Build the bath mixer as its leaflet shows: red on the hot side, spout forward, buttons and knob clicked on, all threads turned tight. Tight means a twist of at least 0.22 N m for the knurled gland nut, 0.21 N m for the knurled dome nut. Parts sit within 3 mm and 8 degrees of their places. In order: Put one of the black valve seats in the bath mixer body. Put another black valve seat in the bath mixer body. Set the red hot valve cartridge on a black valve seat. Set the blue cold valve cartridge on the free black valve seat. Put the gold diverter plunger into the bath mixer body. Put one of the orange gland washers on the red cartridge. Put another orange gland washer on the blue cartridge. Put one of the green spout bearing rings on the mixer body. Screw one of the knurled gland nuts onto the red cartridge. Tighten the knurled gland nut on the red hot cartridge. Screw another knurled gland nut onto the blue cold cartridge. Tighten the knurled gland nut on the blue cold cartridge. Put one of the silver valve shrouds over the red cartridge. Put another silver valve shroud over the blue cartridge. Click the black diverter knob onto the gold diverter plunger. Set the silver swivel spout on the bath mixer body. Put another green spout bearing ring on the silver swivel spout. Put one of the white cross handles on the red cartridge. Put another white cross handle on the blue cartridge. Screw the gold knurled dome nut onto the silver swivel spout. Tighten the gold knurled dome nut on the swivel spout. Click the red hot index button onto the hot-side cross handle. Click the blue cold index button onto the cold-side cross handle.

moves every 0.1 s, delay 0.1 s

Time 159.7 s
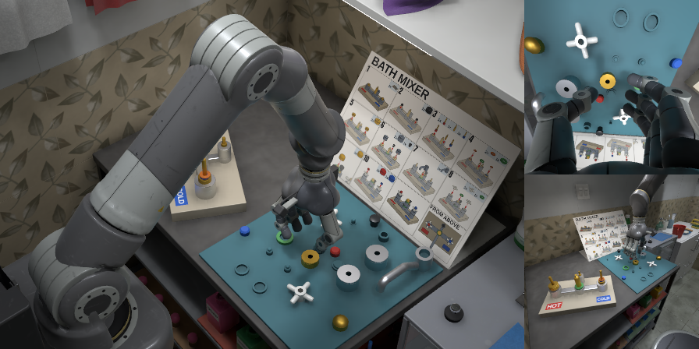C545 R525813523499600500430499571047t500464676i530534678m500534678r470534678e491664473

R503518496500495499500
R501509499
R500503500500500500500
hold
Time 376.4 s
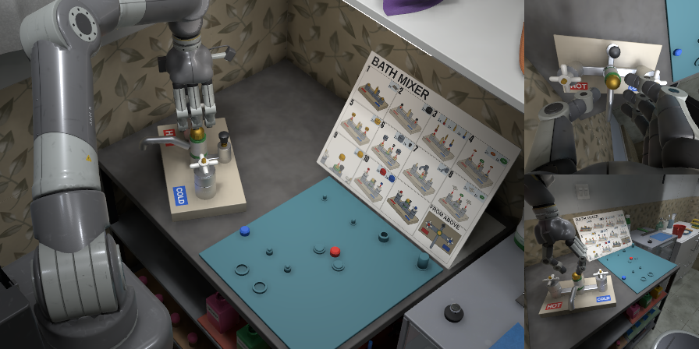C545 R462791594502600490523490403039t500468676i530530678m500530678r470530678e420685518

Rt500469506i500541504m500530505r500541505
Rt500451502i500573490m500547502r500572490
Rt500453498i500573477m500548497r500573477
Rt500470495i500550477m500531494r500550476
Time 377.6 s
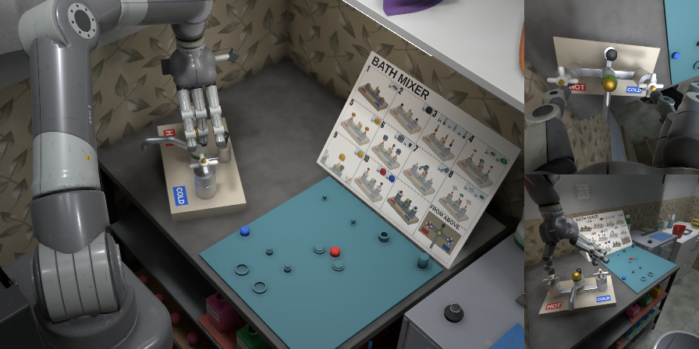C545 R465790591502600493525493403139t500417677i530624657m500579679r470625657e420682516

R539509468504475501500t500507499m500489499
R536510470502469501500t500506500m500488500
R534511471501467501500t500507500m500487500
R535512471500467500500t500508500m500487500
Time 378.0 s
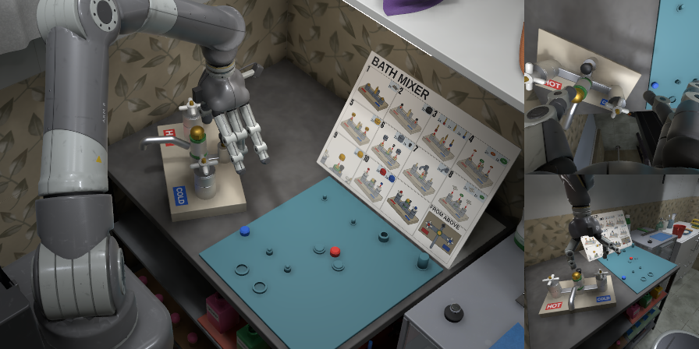C545 R481794578500600500559500419117t500426676i530623658m500566678r470625657e432672510

R535512471500468500500t500508500m500488500
R534512471500468500500t500509500m500488498
R535512471500467500500t500509500m500488493
R535512471500467500500t500510500m500488488
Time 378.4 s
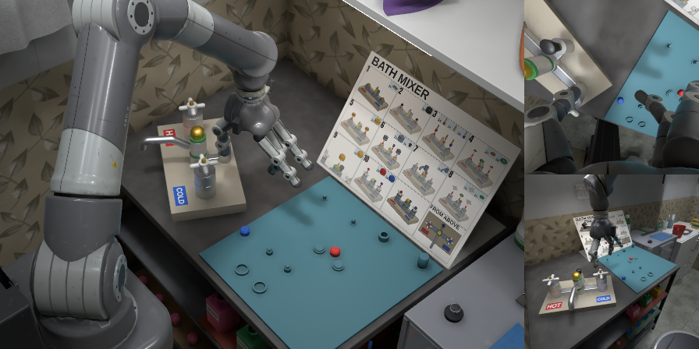C545 R496800565500600500591500459092t500435676i530623658m500550677r470625657e446668506

R534513471500468500500t500510500m500487485
R534513472500468500500t500510500m500489490
R534514471500467500500t500509498m500490494
R534514471500467500500t500511491m500498498
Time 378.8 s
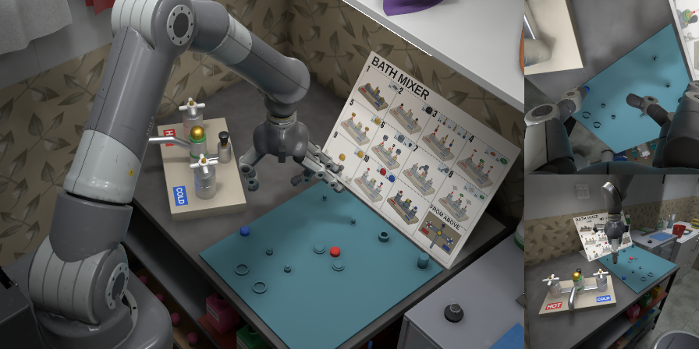C545 R513806550500600500599500516061t500447676i530623658m500531661r470625657e466668500

R534514472500467500500t500512487m500496500
R533514472500468500500t500512484m500497500
R532514473501470500500t500511489
R530514475501472500500t500509494m500499500
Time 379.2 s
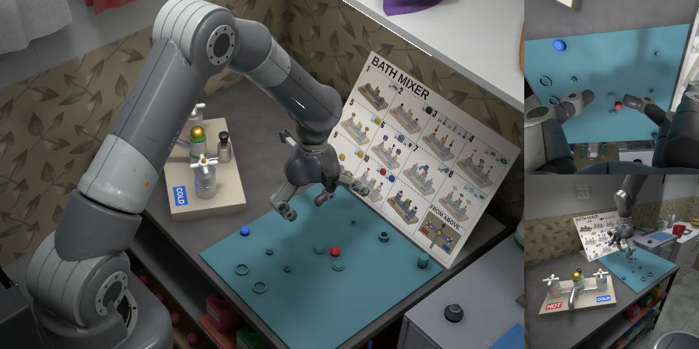C545 R526812539500600499582501557043t500461664i530623658m500527660r470625657e477670495

R527513477500479500500t500507499
R522512481500486499500t500496504i500501499m500496498r500499501
R515510487500493499500t500503501i500498502m500486494r500496504
R508507493500498500500i500502498m500501500r500501500
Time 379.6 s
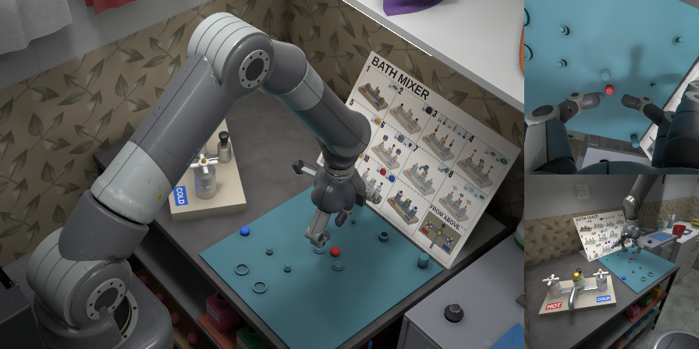C545 R539819529500600500557500582033t500468659i530623659m500524659r470624657e490674488

R503503498t500504498m500505502r500501499
Rt500502499
hold
Ri500503497
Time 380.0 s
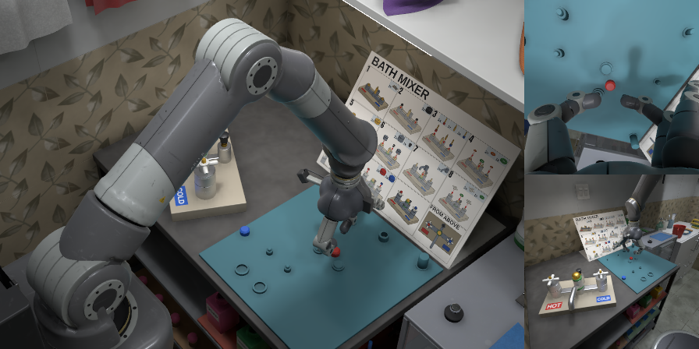C545 R540820528500600500557500582030t500472658i530623659m500525660r470624657e491675487

hold
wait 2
R500506500
R500512500
R499518500
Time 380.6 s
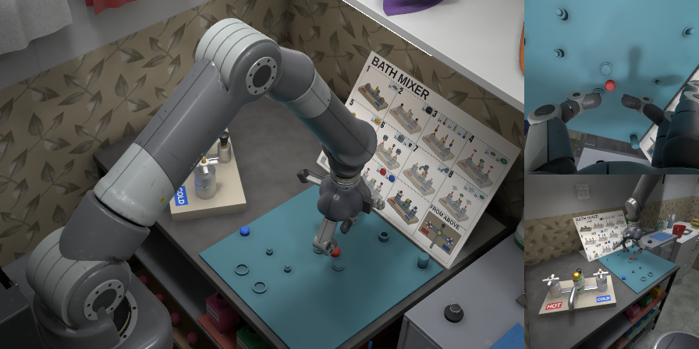C545 R540822528500600500557500582031t500472658i530622659m500526660r470625657e492677488

R499521500
R499517499
R500510499
R500505500
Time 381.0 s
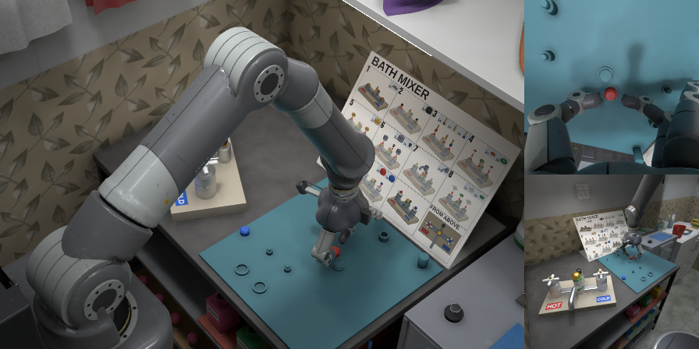C545 R540829528500600500557500582031t500472658i530622659m500526660r470625657e494681490

hold
hold
R500499499
Rt500504500i500502498m500496500
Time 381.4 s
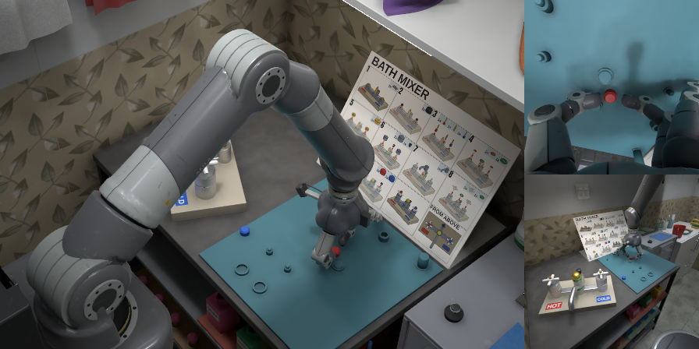C545 R540830528500600500557500582031t500472658i530622659m500526660r470625657e494682490

Rt500505500
Rt500505500m500495500
Ri500503497m500495500
Rt500503500m500495500
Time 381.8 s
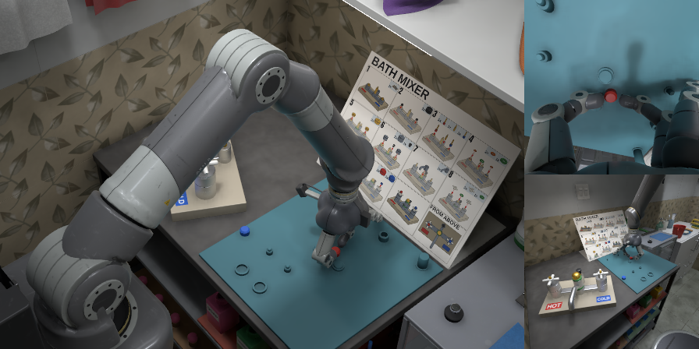C545 R540830527500600500557500582021t500477658i530621660m500521660r470625657e494681490

Rt500503500m500495500
Rt500503500m500495500
Rt500504500m500495500
Rt500500499m500498499r500499501
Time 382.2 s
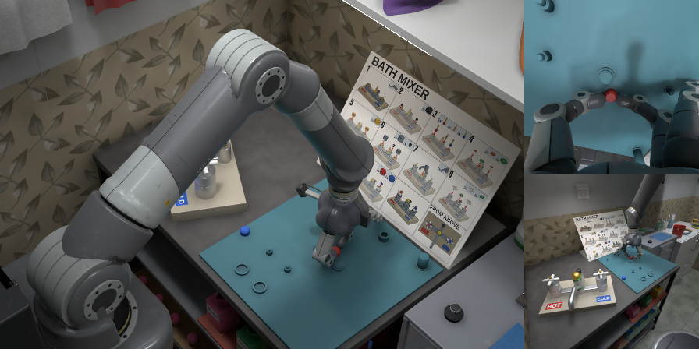C545 R540830527500600500557500582015t500478658i530621661m500517660r470625657e494681490

Rt500502498i500501499m500496497r500495504
R500500501i500498501r500493506
R499495501t500504498i500497502m500494498r500493506
R496488504i500497502m500494498r500492506
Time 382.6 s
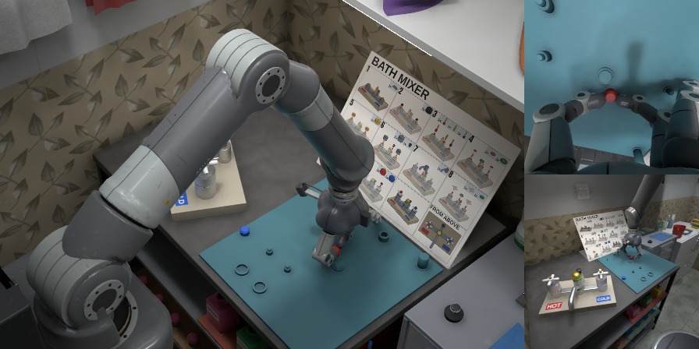C545 R540829528500600500557500582014t500479658i530615665m500516660r470618662e494681490

R488481513t500505498i500498501m500493497r500492506
R479477523i500499501m500492496r500492505
R471476533t500506497i500499500r500492505
R465477539r500492505
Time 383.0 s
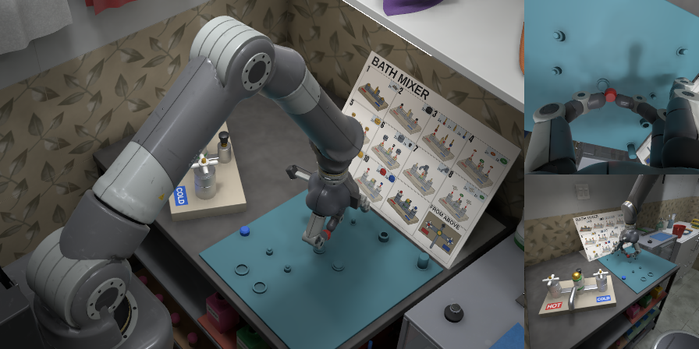C545 R533821535500600500557500582014t500479658i530609670m500516660r470610668e489676491

R462479542500499500500i500499500r500492505
R462480543i500493504r500492505
R462482542i500492505r500493504
R461483542
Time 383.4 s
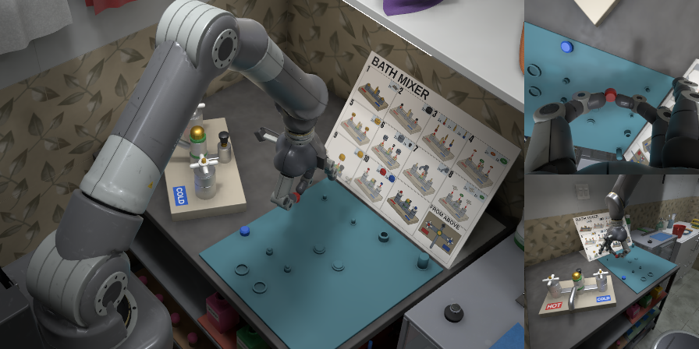C545 R516812554500600500556500583014t500479658i530605671m500516660r470600674e476672498

R460483543500499500500i500495502
R461484544
R461485543500499501500
R461486543500499501500i500496502r500499500
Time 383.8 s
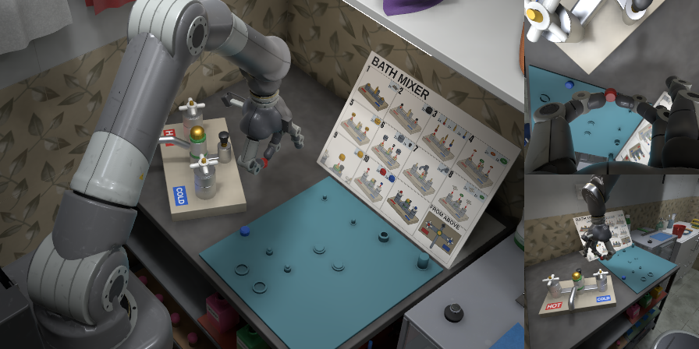C545 R497804575500600500555500583014t500479658i530598675m500516660r470597676e462673506

R461486543500499500500
R460486543
R460487543r500499500
R461488543500499500500
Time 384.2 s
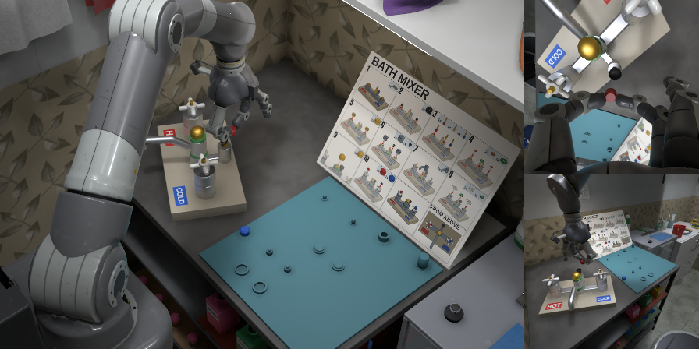C545 R479797595500600500555500584014t500479658i530595677m500516660r470596676e453679513

R463489541
R466491537
R472493531
R478496524
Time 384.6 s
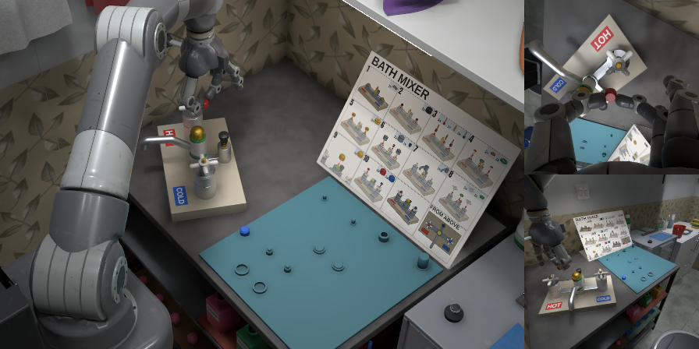C545 R465794610500600499554501584014t500479658i530595677m500516660r470595676e447688519

R486499516
R492501509
R497501504
R499499501
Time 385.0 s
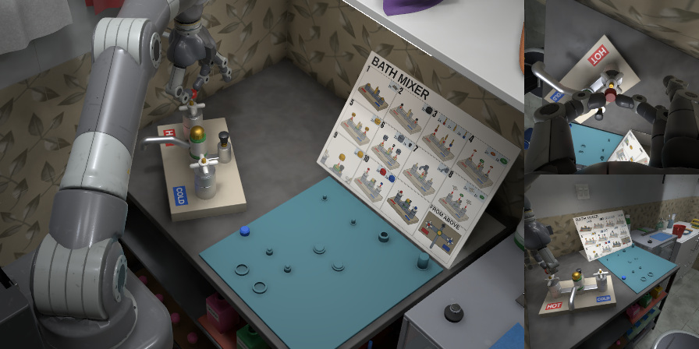C545 R460793616500600499554500584014t500479658i530595677m500516660r470595676e444696523

R500499499
hold
R501500500
hold
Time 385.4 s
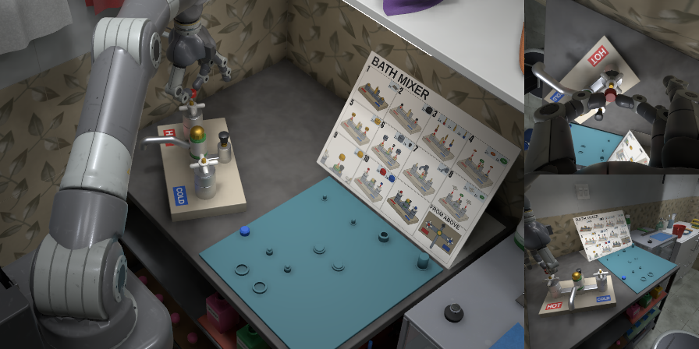C545 R460793616500600500554500584014t500479658i530595677m500516660r470595676e444696523

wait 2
R500501500
R499503501
R498505501
R498505501
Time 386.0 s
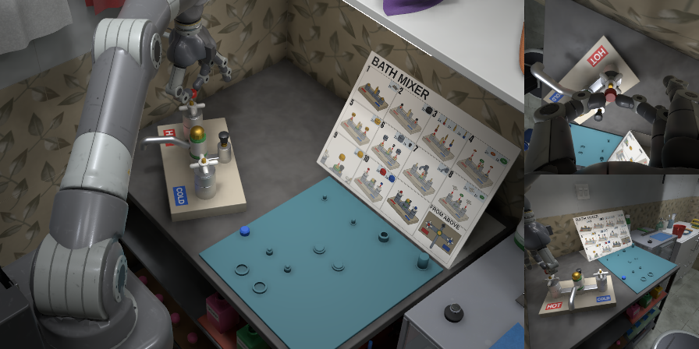C545 R460794617500600500554500584014t500479658i530595677m500516660r470595676e444697523

R499505501
R500505500
R500505500
R500505500
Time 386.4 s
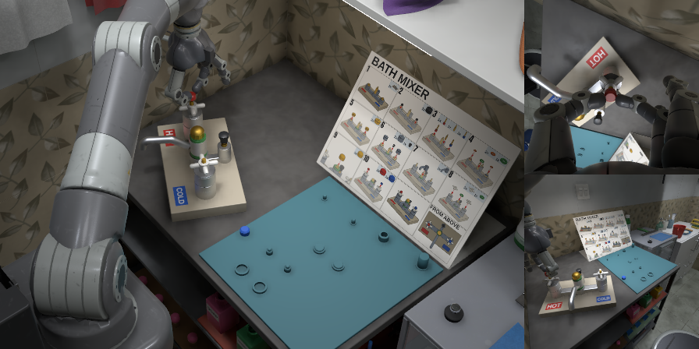C545 R459797617500600499554500584014t500479658i530595677m500516660r470595676e444699524

R500505500
R500505500
R500505500
R500505500
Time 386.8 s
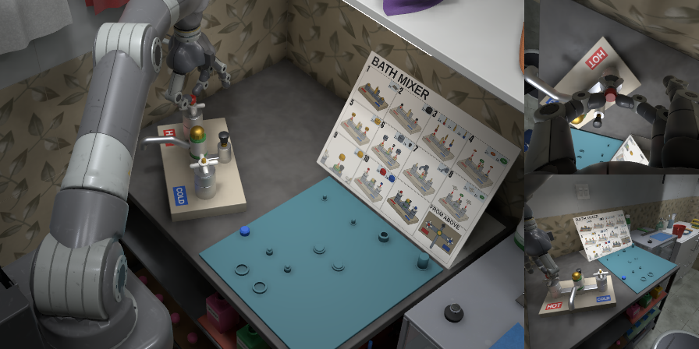C545 R459799617500600500554500584014t500479658i530595677m500516660r470595676e444700525

R500505500
hold
hold
hold
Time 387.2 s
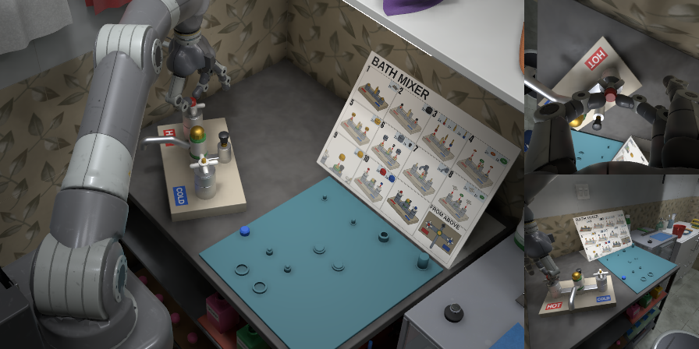C545 R459800617500600500554500584014t500479658i530595677m500516660r470595676e444700525

hold
R500502500
R500504500t500508496i500503498m500487493r500503499
R500506500t500512494m500481489
R500507500i500501499r500501500
R500509500r500498501
R500510501i500498501
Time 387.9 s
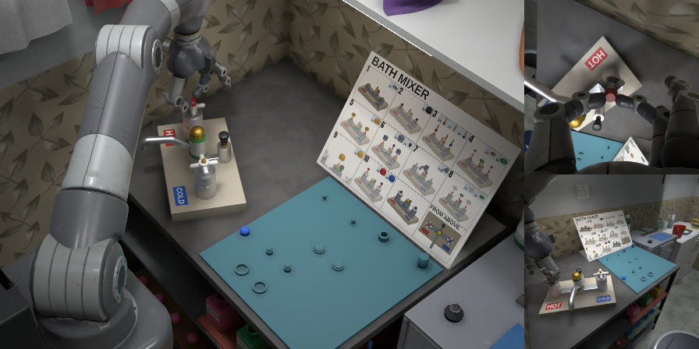C545 R459801617500600500554500584014t500479658i530596675m500516660r470597676e444700525

hold
hold
R500507501
R500505501
R500502501
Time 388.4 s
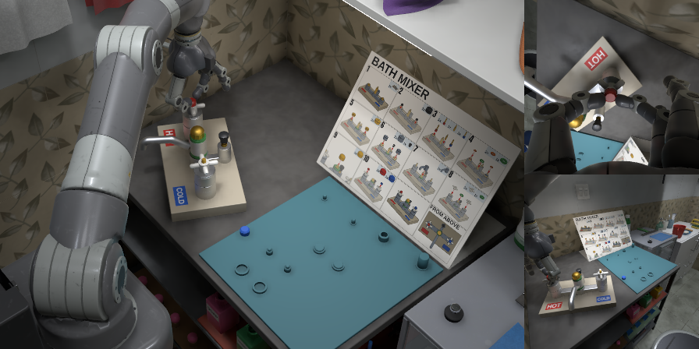C545 R459801617500600500554500584014t500478658i530595676m500516660r470596676e444701525

R500500500
hold
hold
hold
Rt500507497m500490495
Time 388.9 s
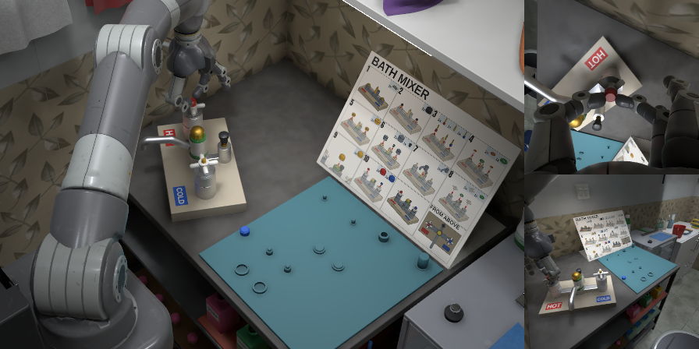C545 R459801617500600500554500584015t500478658i530595676m500516660r470596676e444700525

Rt500499500m500499500
Rt500498500m500501500
Rt500497500m500503500
Rt500496500m500505500
Rt500492500i500509496m500510500r500508496
Rt500495500i500516491m500508500r500517491
Ri500517490r500517490
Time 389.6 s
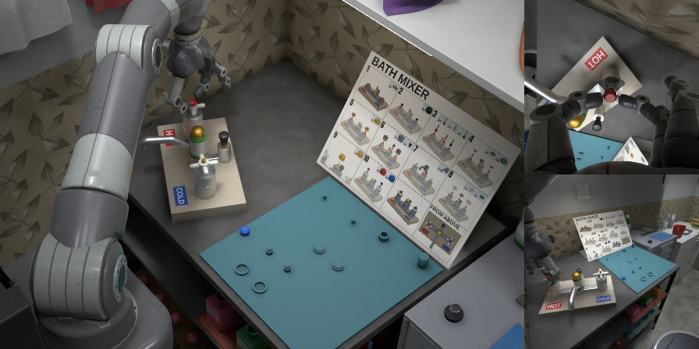C545 R459801617500600500554500584027t500473658i530600674m500523660r470600674e444700525

Ri500516489r500515490
Ri500513491r500511491
R501496500i500510493r500510492
R501491500t500501500i500506495
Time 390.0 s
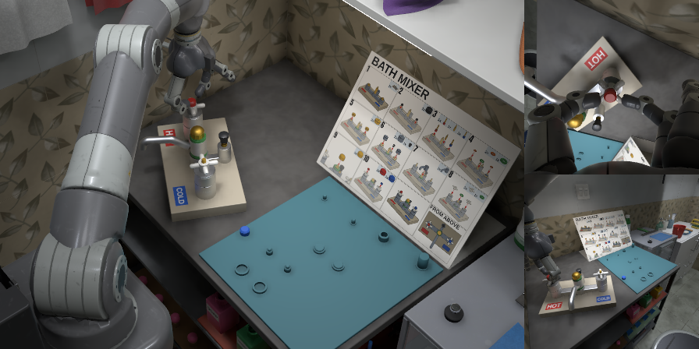C545 R459801617500600500554500584032t500471658i530620661m500526660r470619662e444700525

R503488493i500503497r500504496
R508489481
R514491469r500502498
R519494459e504457478
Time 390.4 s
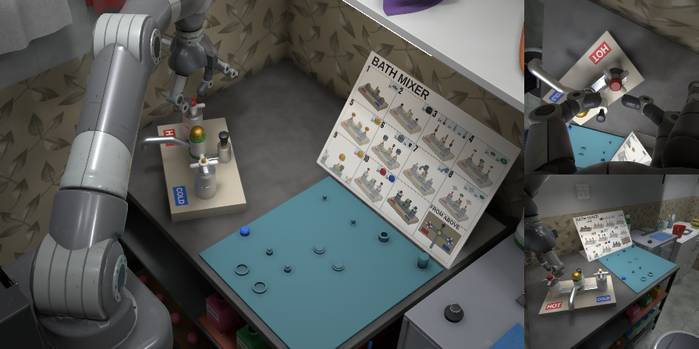C545 R463796609500600500554500584031t500472658i530624657m500526660r470621661e445689520

R520497452
R521500448
R524503445
R525506444499499500500
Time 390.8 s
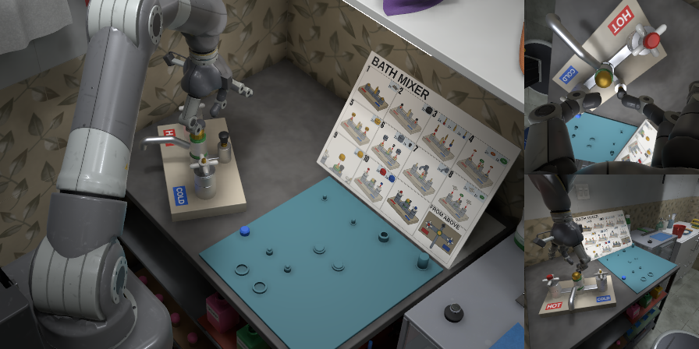C545 R472796587500600501554499584031t500472658i530624657m500526660r470623658e449671508

R524509445
R523512446
R523516448
R523522449
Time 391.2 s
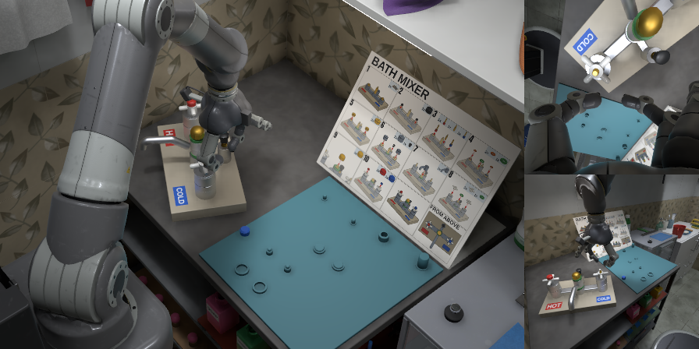C545 R481800566500600500553499585031t500472658i530624657m500526660r470623658e453663500

R521527453
R518532460500499500500
R514534469
R508532480
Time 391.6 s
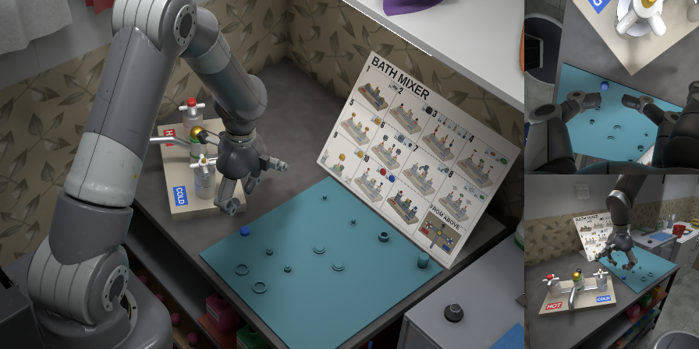C545 R490813546500600500552500585031t500472658i530624657m500526660r470623658e461662496

R504527490
R501518496
R501510499
R501504499
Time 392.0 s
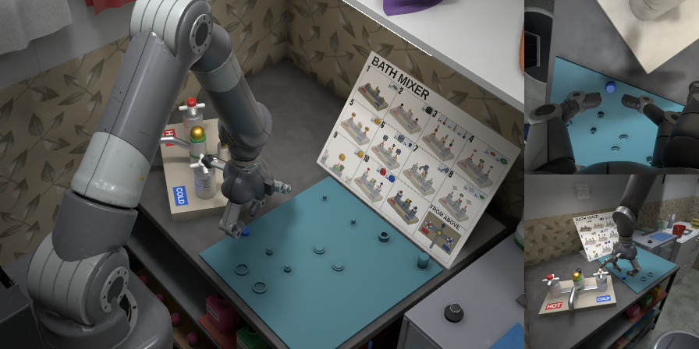C545 R491823542500600500552500585031t500472658i530624657m500526660r470623658e466668499

hold
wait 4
R499500500
hold
hold
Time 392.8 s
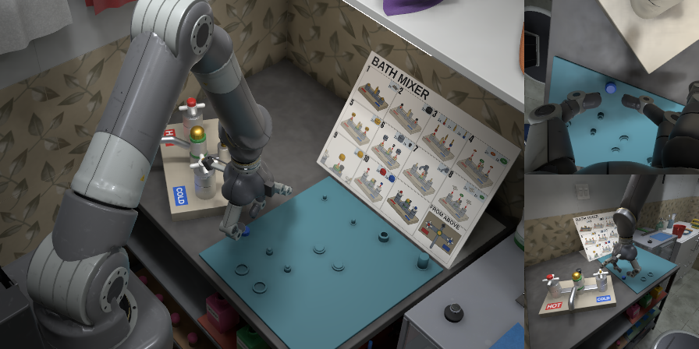C545 R492824542500600500552500585031t500472658i530624657m500526660r470623658e467669500

hold
R499503501
R499507501
R499512501
R499513500
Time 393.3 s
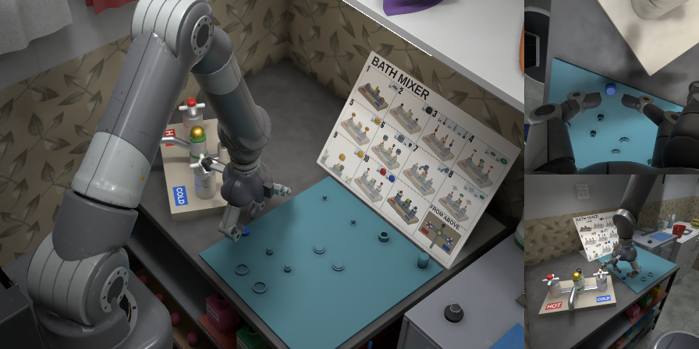C545 R491826542500600500552500585031t500472658i530624657m500526660r470623658e467671502

R499510500
R500506501500500500500
R500503500
hold
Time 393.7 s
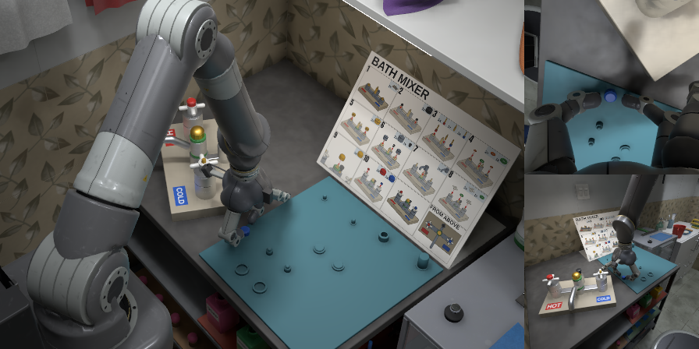C545 R491830542500600500552500585031t500472658i530624657m500526660r470623658e468673503

hold
Rt500504500m500496500r500501498
Rt500505500m500495500
Rm500495500
Rt500503500m500495500
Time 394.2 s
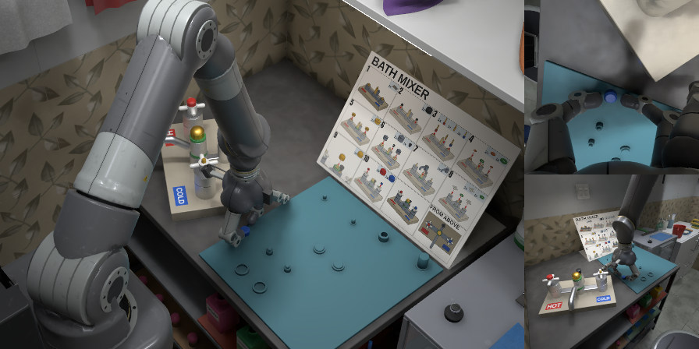C545 R491830542500600500552500585024t500475658i530624657m500522660r470620661e468673503

Rt500503500m500495500
Rt500503500m500495500
Rt500504500m500495500
Rt500501500m500498500
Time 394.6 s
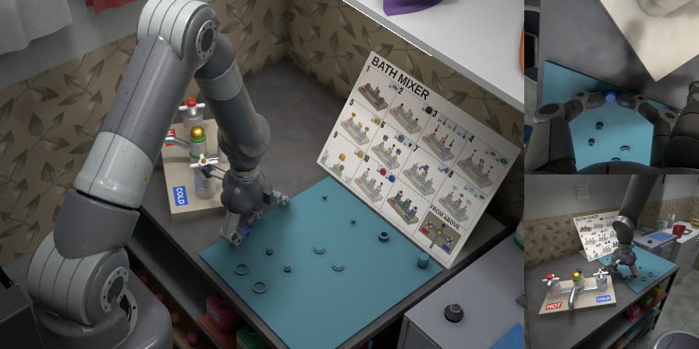C545 R491830542500600500552500585017t500478658i530624657m500517660r470619662e468673503

Rt500501498i500499501m500497498r500505496
Rt500502498i500495504m500495497r500502498
R500499500i500493506r500499501
R499494500t500503499i500493506m500495498r500497502
R498485502t500504498i500493506m500494498r500497502
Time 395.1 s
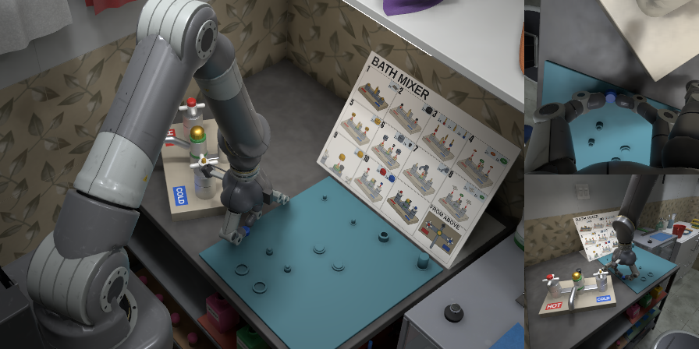C545 R491830542500600500552500585014t500478658i530620660m500516660r470619662e468673503

R493472508500499500500i500492506r500496503
R487461516500498500500t500505498i500492505m500493497r500492506
R480456524500498500500i500492505m500492496r500492505
R474454530499498500500t500506497i500492505r500493505
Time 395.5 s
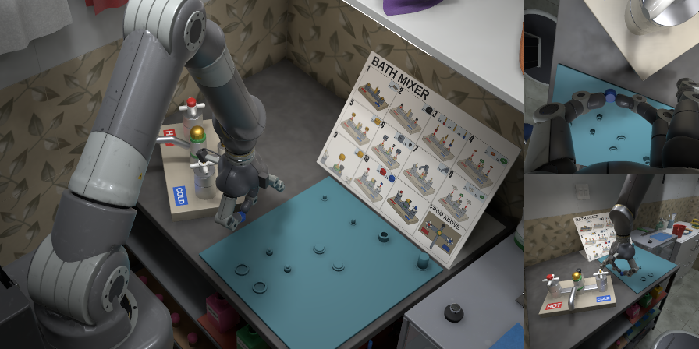C545 R487816547500600500551500586014t500479658i530609669m500516660r470612668e460663498

R472457532499497500500i500492505r500494504
R472462532500497500500i500492504r500494504
R477470528500498500500i500494503r500498501
R481478523499498501500i500495502
